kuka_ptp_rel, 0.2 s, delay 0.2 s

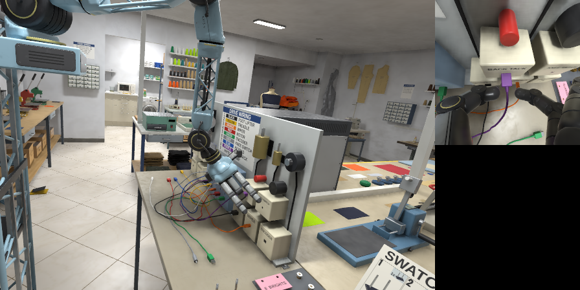R joints 28 72 7 109 0 -39 68, 713 -240 162, 59 -18 -78, -14 -98 13, 27, tips 0 -26 158, 30 125 157, 0 24 160, -30 125 157. Torso joints 948. Base. Camera 230 -982 565, 43 87 -24, 90 -41 11

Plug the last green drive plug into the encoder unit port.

PTP_REL {A1 -0.07, A2 -0.30, A3 -0.05, A4 0.64, A5 0.51, A6 -0.41, A7 0.09}
GRIP(26.3)
SET_middle({middle_x 0.0, middle_y -1.0, middle_z 0.6})
